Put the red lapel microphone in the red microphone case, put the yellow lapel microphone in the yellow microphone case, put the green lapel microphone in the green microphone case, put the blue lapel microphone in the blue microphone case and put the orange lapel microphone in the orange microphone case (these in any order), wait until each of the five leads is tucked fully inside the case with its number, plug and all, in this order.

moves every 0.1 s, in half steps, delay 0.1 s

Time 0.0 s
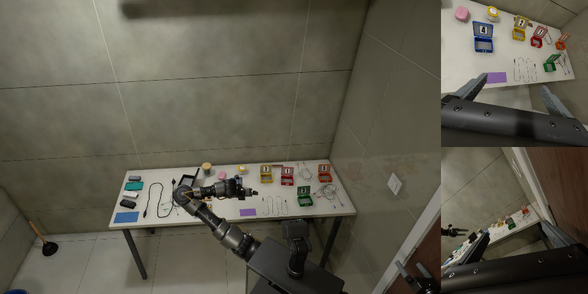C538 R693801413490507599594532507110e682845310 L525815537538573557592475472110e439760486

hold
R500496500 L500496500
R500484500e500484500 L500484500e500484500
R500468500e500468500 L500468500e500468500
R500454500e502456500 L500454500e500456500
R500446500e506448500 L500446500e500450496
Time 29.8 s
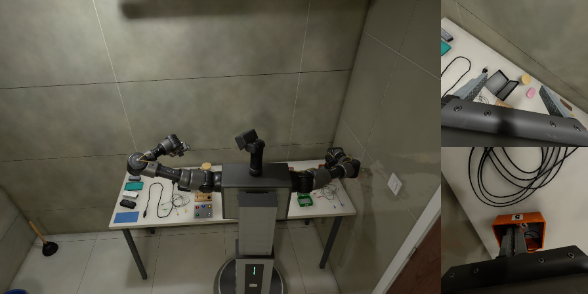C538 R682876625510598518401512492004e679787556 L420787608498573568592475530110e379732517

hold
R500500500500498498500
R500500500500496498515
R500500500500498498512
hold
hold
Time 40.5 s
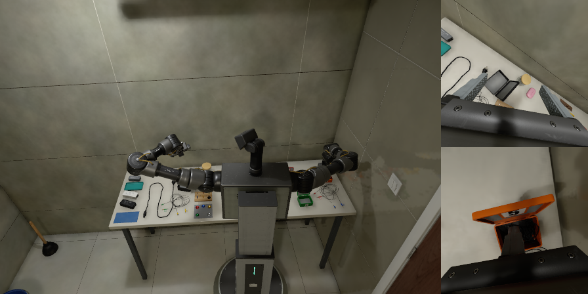C538 R678874629509598517600491500000e677780562 L420787608498573568592475530110e379732517

R502494498
R508468500
R520454499
R540464498
R554486497
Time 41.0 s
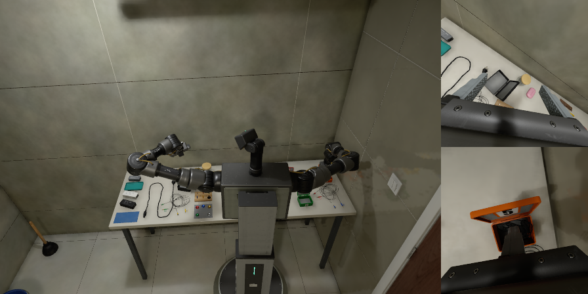C538 R683867629509598518600491500000e678777560 L420787608498573568592475530110e379732517

R544512498
R518526499e496504504
R496530500
R488526501
R490526498
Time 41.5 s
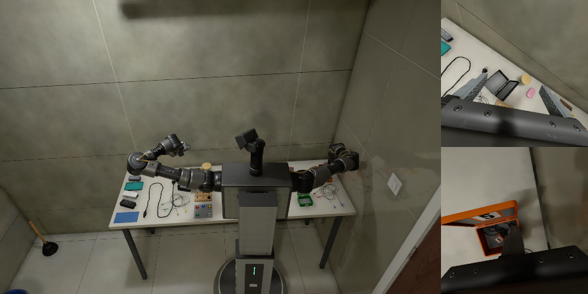C538 R687873628509598517600491500000e678778561 L420787608498573568592475530110e379732517

R494522498
R496494498
R494460494
R483442483
R474444467
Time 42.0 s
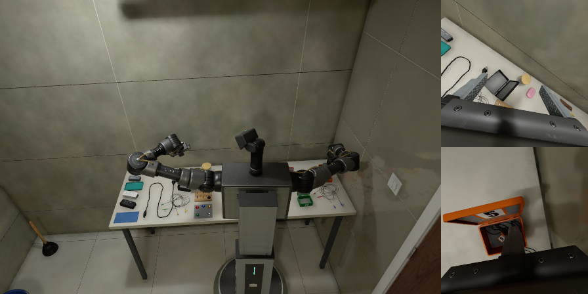C538 R685869627509598518600491500000e679776558 L420787608498573568592475530110e379732517

R472456463
R476470469
R485486481
hold
hold
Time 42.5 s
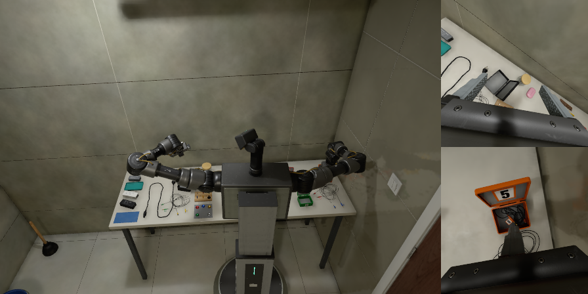C538 R680862620509598518600491500000e683773552 L420787608498573568592475530110e379732517

hold
R495510516500502500500
R488520535
R484530545
R486532543500500502500
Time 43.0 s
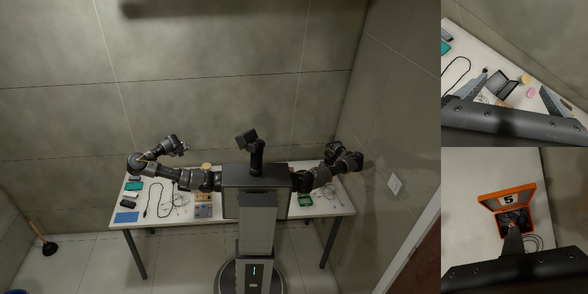C538 R678865626509598517600491499000e680775558 L420787608498573568592475530110e379732517

R491534526
R497532510
R500532500
R500530498
R498530500
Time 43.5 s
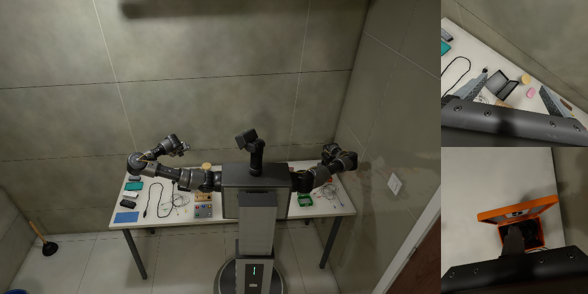C538 R677874629508598517600492499000e677780563 L420787608498573568592475530110e379732517

R494524500
R492510500
R490492498
R494468496
R500450490
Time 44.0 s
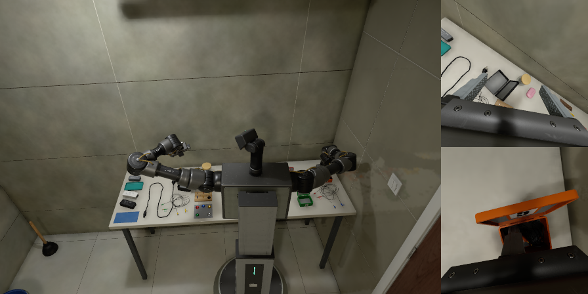C538 R675874629508598517600492499000e677780563 L420787608498573568592475530110e379732517

R511442477
R520448463
R522460459
R518472465500500500500
R511486481
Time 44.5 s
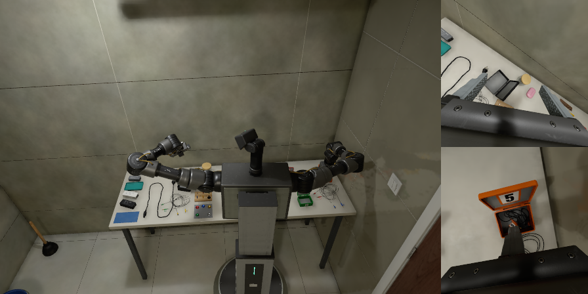C538 R679862621509598518600491499000e682774553 L420787608498573568592475530110e379732517

R504496494
R500500500
hold
R502502504
R505512520
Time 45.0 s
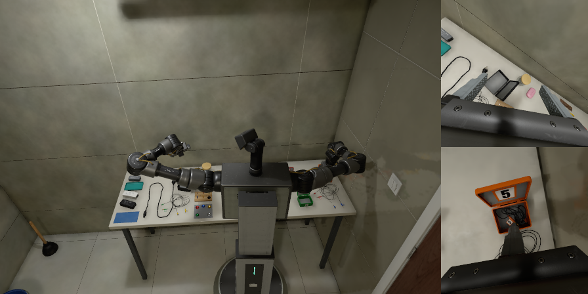C538 R680862621509598518600491499000e683774552 L420787608498573568592475530110e379732517

R508524536e482506537
R508532540e478510543
R508536536
R503536522
R500536508
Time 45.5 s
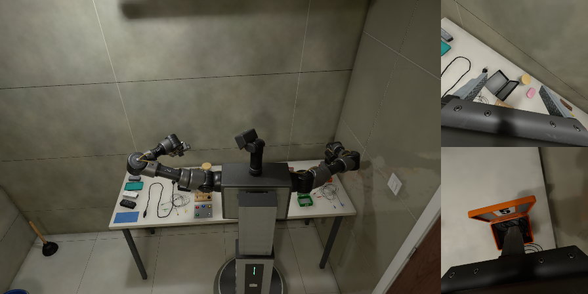C538 R681870629508598517600492499000e678777561 L420787608498573568592475530110e379732517

R500532502
R498532500
R498522500
R498508500
R498482500
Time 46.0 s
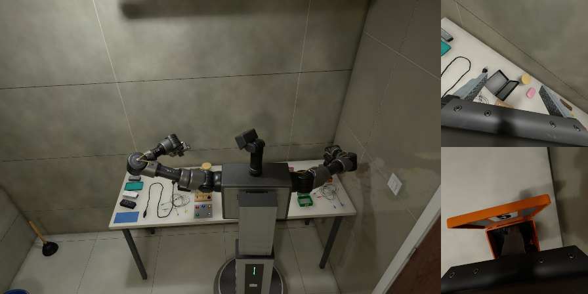C538 R681877629509598518600491499000e677781563 L420787608498573568592475530110e379732517

R498458494
R497442482
R496440466
R496450460
R496466460
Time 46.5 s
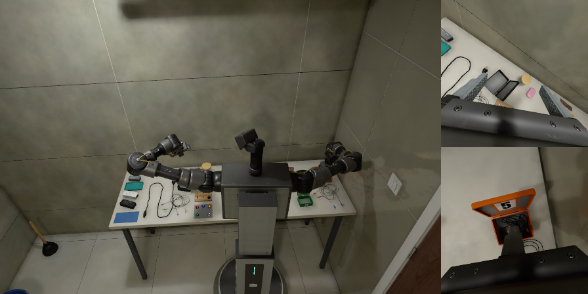C538 R680864624509598518600491499000e681775555 L420787608498573568592475530110e379732517

R497484474
hold
hold
hold
R496480498
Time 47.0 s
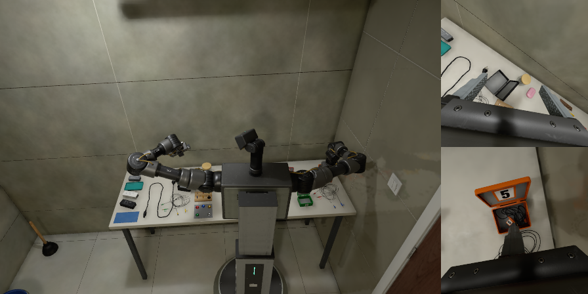C538 R680862621509598518600491499000e683774552 L420787608498573568592475530110e379732517

R490456498
R480430499500498500500
R464416502502496502516
R436420509506494504500e500466498
R411432518510492507500
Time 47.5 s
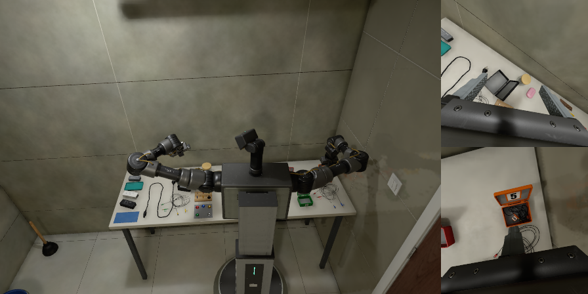C538 R672845621507598520600493501012e684767550 L420787608498573568592475530110e379732517

R391448523514488509500
R381462528516486509500
R379470528518484509500
R379472530518484509500
R379470528518486509500
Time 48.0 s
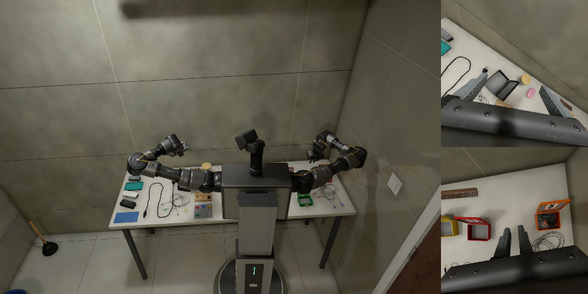C538 R642835628497594535599499513016e681765556 L420787608498573568592475530110e379732517

R377468528518486509500e476488543
R381470528520486509500
R379470530520486509500
R381472528520486507500
R379468528520486507500
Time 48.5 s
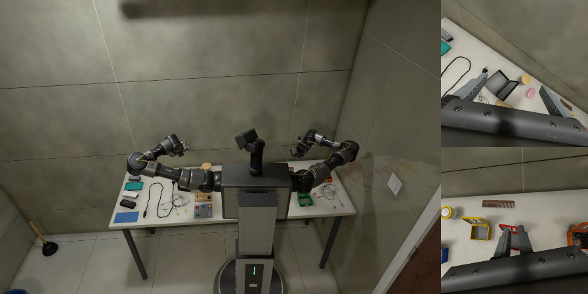C538 R610826635485585550597502526016e672763570 L420787608498573568592475530110e379732517

R381470528520486507500e449492561
R381470528522488507500e443488561
R391472525520490505500e441494559
R407476521516490503500e446498549
R427482518514492503500
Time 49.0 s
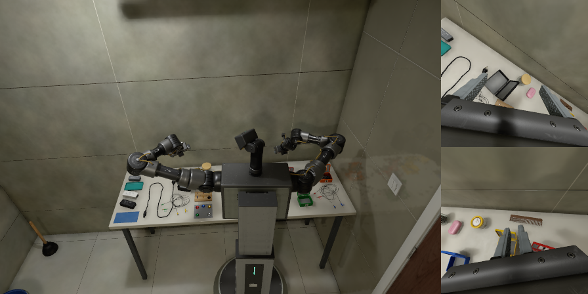C538 R581819642475575562593501536016e658761585 L420787608498573568592475530110e379732517

R451488512510494503500
R474492505
R492498500
hold
hold
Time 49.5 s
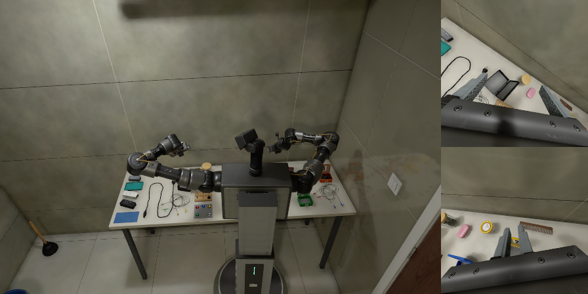C538 R574818644473571565592501538016e653762589 L420787608498573568592475530110e379732517

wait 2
L498504500500500498500
L498508500502500496500
L496514502502498494500
L498520504502498492500e486532499
L500524506501500488500e486542499
